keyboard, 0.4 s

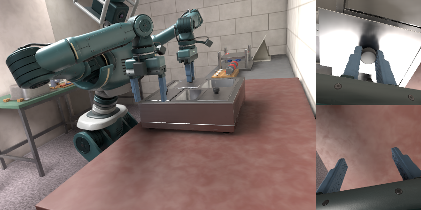R -49 185 701, 0 100 0, 91 0 -42, 80. L 109 197 971, 0 100 1, -42 1 -91, 25. Base. Camera 383, -4 29 96, 99 14 0

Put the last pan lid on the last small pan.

L> a5 f3 s9 x23
